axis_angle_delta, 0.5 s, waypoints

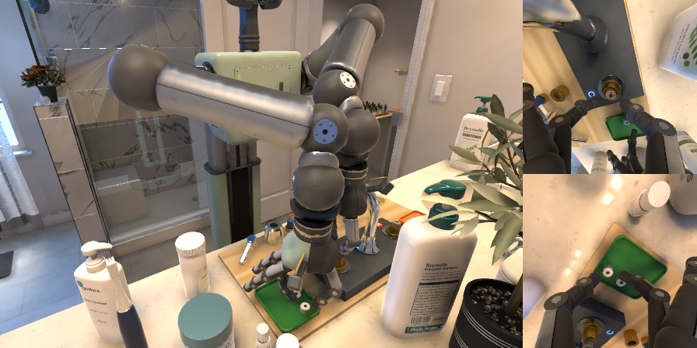R 594 -212 52, -3 -2 -100, -78 -62 3, 27, tips 0 -23 145, 23 102 129, 0 22 147, -23 103 129. L 558 -93 105, -4 2 -100, 92 -40 -5, 28, tips 0 24 145, 23 -102 129, 0 -22 147, -23 -103 129. Base. Camera 863 -468 467, -77 48 -41, 53 85 -1

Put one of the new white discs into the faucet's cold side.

right position: -0.6 -0.3 -1.0; rotation: -0.06 -0.38 0.92 1.3; gripper: 2.7; thumb: 0.0 0.0 0.0; index: 0.0 0.0 0.0; middle: 0.0 0.0 0.0; ring: 0.0 0.0 0.0
left position: 0.1 -0.1 -1.5; gripper: 2.9; thumb: 0.0 0.1 0.0; index: 0.0 0.0 0.0; middle: 0.0 0.0 0.0; ring: 0.0 0.1 0.1
base: 0.0 0.0 0.0
